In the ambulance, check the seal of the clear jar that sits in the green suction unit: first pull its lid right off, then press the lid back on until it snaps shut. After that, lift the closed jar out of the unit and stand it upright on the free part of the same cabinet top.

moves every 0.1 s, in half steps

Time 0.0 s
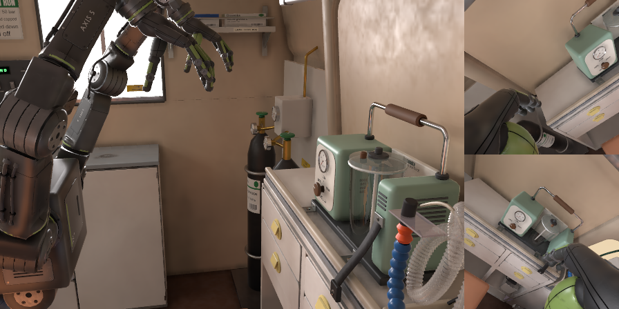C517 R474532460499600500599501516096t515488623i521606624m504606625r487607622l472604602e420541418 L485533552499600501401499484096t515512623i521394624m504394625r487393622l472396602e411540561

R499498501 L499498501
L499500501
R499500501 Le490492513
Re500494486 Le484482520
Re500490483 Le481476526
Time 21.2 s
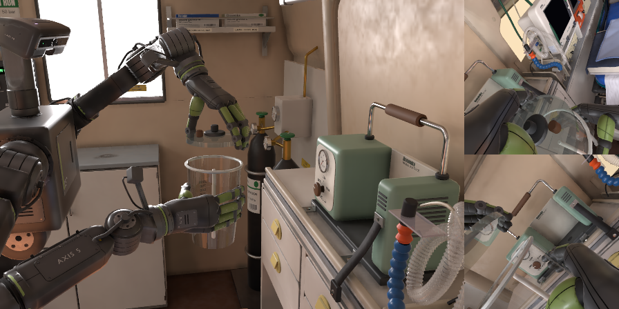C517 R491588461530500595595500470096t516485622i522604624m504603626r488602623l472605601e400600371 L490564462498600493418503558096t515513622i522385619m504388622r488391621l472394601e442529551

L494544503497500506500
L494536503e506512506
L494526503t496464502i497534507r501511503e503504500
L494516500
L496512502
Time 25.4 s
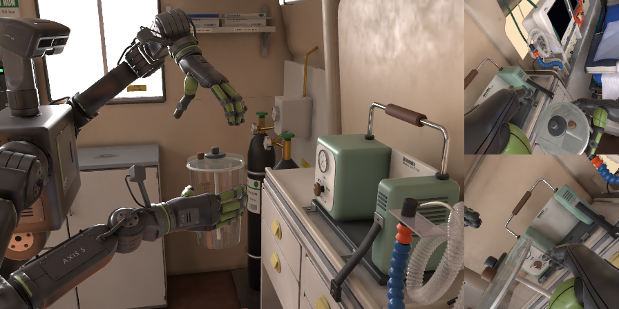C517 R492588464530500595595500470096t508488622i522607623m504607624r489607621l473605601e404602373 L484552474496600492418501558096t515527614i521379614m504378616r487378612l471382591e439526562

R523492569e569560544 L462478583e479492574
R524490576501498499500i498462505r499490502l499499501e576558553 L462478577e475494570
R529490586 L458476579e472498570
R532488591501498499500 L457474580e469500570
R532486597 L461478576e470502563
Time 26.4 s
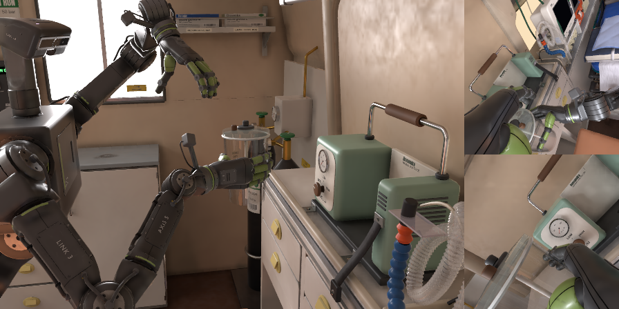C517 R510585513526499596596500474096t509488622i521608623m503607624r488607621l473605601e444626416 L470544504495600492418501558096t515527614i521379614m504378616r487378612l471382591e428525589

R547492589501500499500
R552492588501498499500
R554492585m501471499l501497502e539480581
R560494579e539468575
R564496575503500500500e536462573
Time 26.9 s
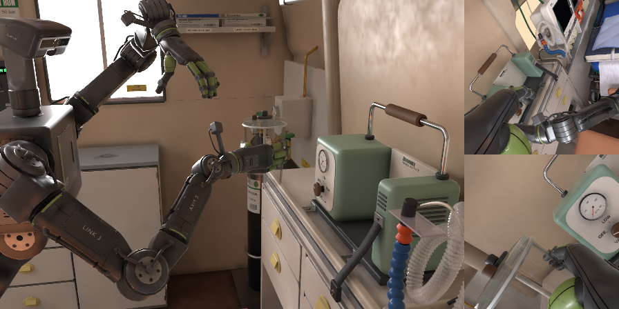C517 R525584538525498597597499475096t510488622i520608623m503606624r488606621l472605602e455622440 L470544504495600492418501558096t515527614i521379614m504378616r487378612l471382591e428525589

R570496572503498500500t499547499r501490502l501498501
R574498568
R574500565503500500500
R574502562503500500500t498547499l502499500
R571504556
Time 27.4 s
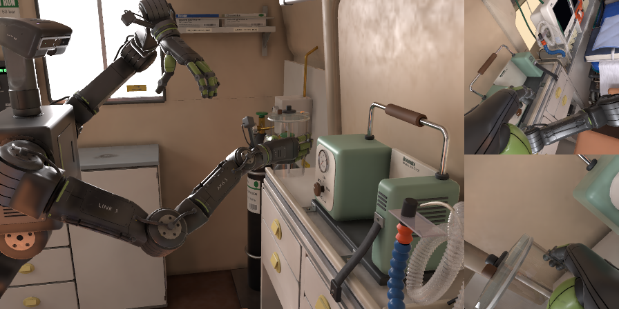C517 R542584556522497597597498478096t510488622i520608622m503606624r488606621l473604602e462609462 L471544504495600492418501558096t515527614i521379614m504378616r487378612l471382591e428525589

R560518544501500501500
R546534530l501501499
R531542513
R517542502
R508536497l498500501
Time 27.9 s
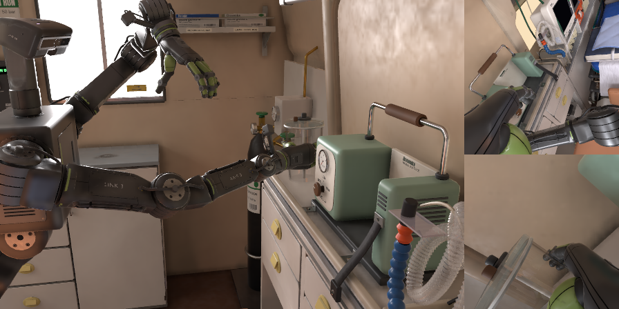C517 R556593566522497598598499478096t509488622i521608622m503607624r488607621l474605601e461597479 L470544504495600492418501558096t515527614i521379614m504378616r487378612l471382591e428525589

R504526496
hold
R498510496l499498502
hold
Rt496546499l501497502
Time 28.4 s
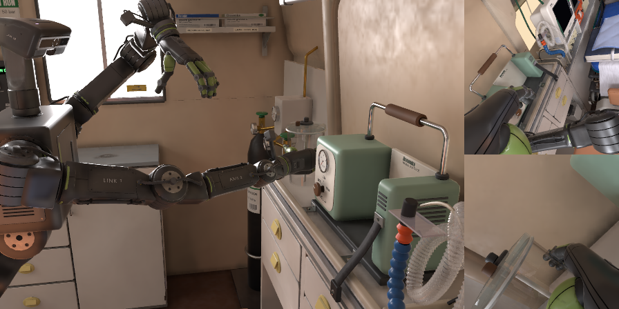C517 R557596566522496598598499478096t512488622i521608622m503606624r489606621l472604602e460593482 L470544504495600492418501558096t515527614i521379614m504378616r487378612l471382591e428525589

hold
Rt493547499i499461505l502498501
L497498497
Rt492547498r501490502
L500498497
hold
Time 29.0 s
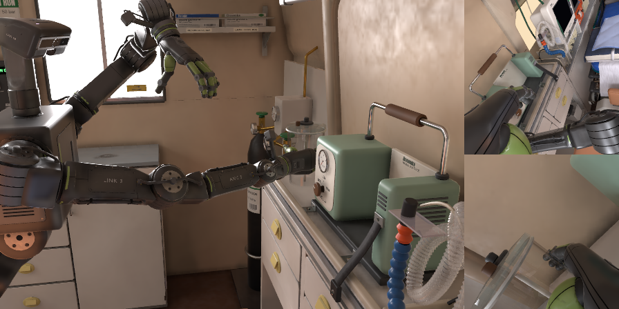C517 R557596566522496598598499478096t512488622i521608622m503606624r489606621l473604602e460593483 L470544503495600492418501558096t515527614i521379614m504378616r487378612l471382591e428525589

Rt491546498l502499501
Rt493544499i499465505m501476500
Rt494521503i499482505m501487501r500495501l501499500
Rt500499500i500500501m500501500r500501500l499500500
Rt500498500i500502499m500502499r500503499l500501500
R496506496t499498499i500502498m500505497r500505498l500505497
R496504496500500500500t499495497i500511492m500512492r500510494l499513490
R497504494t500489492i500512490m500514490r499510494l499510493
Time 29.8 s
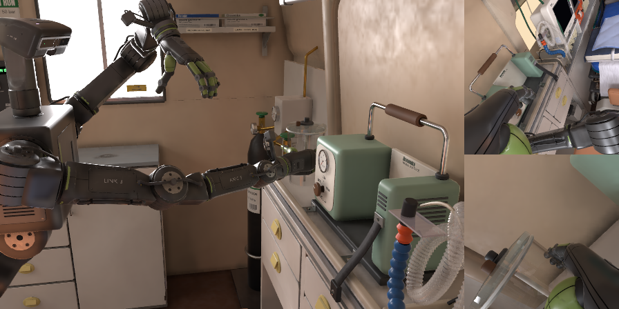C517 R557597566522496598598499478096t513481620i521614619m504612621r489611619l473609599e460594483 L471544504495600492418501558096t515527614i521379614m504378616r487378612l471382591e428525589

Rt503489492i500509493m500508495l499506495
Rt501495496i500498501m500501501
Rt500501501i500495504
Rt500504502i500495504
hold
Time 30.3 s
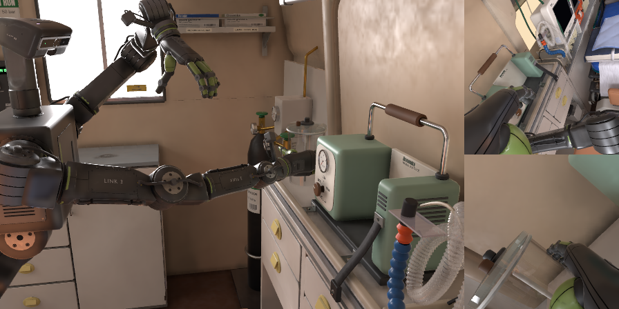C517 R557597566522496598598499478096t514474616i521619616m504619618r488619614l472615594e460594483 L471544504495600492418501558096t515527614i521379614m504378616r487378612l471382591e428525589

Rt501502500
R494496486
R488494469
R479492452
R467490441
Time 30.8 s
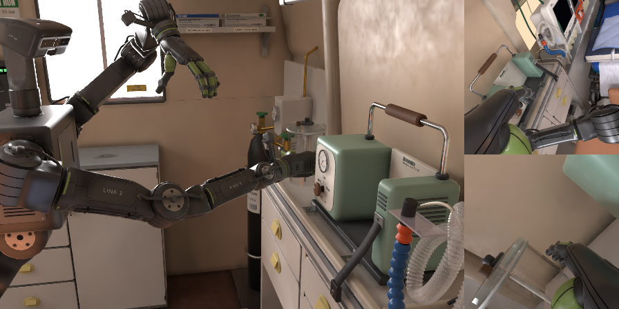C517 R555596561522497597597499478096t516476616i521618617m504619618r488619614l472615594e461603472 L471544504495600492418501558096t515527614i521379614m504378616r487378612l471382591e428525589

R452488438
R436484442e491554408
R424480449
R417480454
R420482459
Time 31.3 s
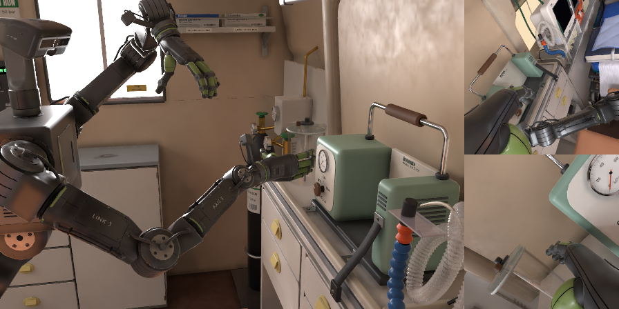C517 R538593545523497597597499477096t516476616i521618617m504619618r488619614l472615594e458619449 L471544503495600492418501558096t515527614i521379614m504378616r487378612l471382591e428525589

R433482466
R451486476
R474490489
hold
hold
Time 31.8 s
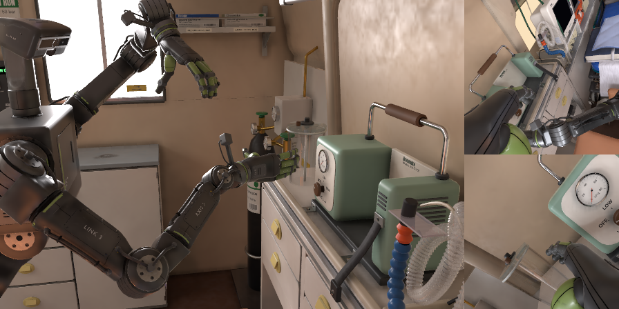C517 R528591540522497597597499478096t516476616i521618617m504619618r488619614l472615594e454624442 L471544503495600492418501558096t515527614i521379614m504378616r487378612l471382591e428525588

hold
hold
hold
R499496499
R499496499
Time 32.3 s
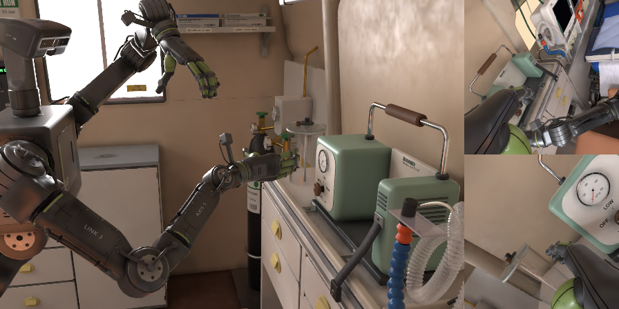C517 R528591540522496598598499478096t516476616i521618617m504619618r488619614l472615594e454624442 L471544503495600492418501558096t515527614i521379614m504378616r487378612l471382591e428525588

hold
hold
hold
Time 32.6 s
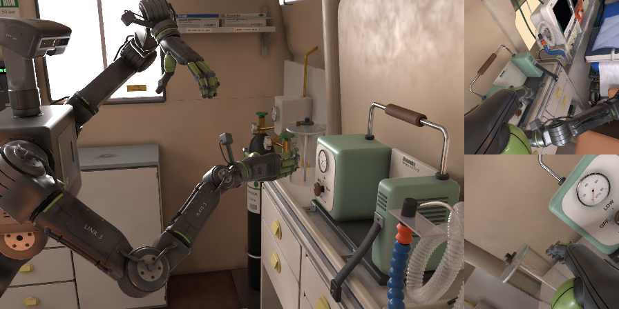C517 R528591540522496598598499478096t516476616i521618617m504619618r488619614l472615594e454624442 L471544503495600492418501558096t515527614i521379614m504378616r487378612l471382591e428525588

hold
hold
hold
hold
hold
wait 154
done
